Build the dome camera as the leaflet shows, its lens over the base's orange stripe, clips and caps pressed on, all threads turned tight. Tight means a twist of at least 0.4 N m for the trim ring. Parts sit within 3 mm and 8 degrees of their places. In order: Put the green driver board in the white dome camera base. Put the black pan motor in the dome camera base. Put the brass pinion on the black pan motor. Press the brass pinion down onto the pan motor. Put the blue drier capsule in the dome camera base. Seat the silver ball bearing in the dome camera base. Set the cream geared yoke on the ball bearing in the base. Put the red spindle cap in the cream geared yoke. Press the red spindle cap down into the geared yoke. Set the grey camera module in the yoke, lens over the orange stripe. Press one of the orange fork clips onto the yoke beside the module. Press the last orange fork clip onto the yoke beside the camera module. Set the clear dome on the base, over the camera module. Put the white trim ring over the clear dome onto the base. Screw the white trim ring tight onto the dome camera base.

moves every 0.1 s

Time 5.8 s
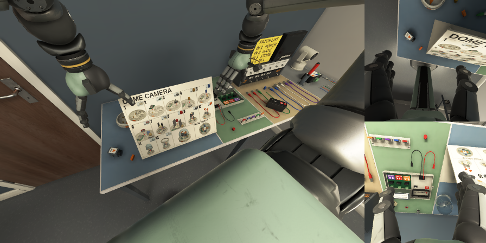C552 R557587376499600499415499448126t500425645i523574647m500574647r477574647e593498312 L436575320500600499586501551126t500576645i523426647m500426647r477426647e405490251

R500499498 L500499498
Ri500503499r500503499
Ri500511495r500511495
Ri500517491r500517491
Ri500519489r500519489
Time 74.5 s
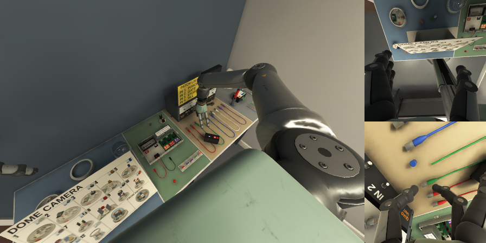C552 R527674398500600500533500406028t500477645i523602629m500522647r477603629e568563348 L390576262500600499586501551126t500576645i523426647m500426647r477426647e376501189

R517508519
R519515521
R518520518
R511519510
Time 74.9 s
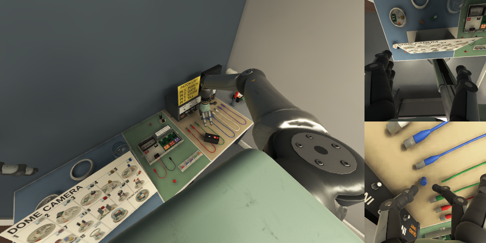C552 R535681407500600500533500406028t500477645i523602629m500522647r477603629e562568349 L390576262500600499586501551126t500576645i523426647m500426647r477426647e376501189

R503514503
R500507499
R500502498
hold
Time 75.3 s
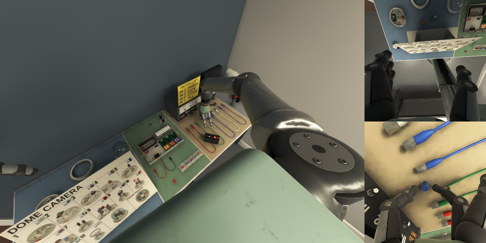C552 R535685407500600500533500406028t500477645i523602629m500522647r477603629e559571349 L390576262500600499586501551126t500576645i523426647m500426647r477426647e376501189

hold
R501499499t500502500m500498500
R501500499t500505500m500495500
R501500498500499500500
Rt500505500m500495500
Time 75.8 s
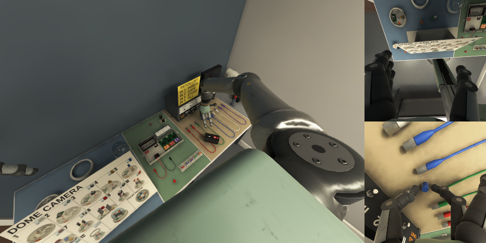C552 R535685407500600500534500406021t500480645i523602629m500519647r477603629e559571349 L390576262500600499586501551126t500576645i523426647m500426647r477426647e376501189

R500499499500500500500t500505500m500495500
Rt500505500m500495500
Rt500505500m500495500
Rt500505500m500495500
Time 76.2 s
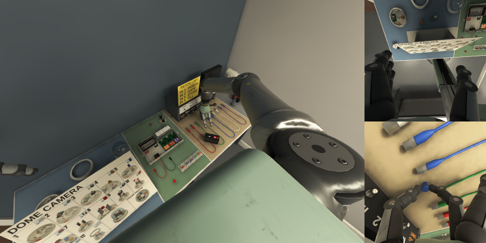C552 R535685407500600500534500406012t500484645i523602629m500514647r477603629e559571349 L390576262500600499586501551126t500576645i523426647m500426647r477426647e376501189

Rt500502499m500496498r500499501
Rt500505498i500497503m500491496r500497503
Rt500508496i500494505m500486493r500493506
Ri500494505m500487494r500492506
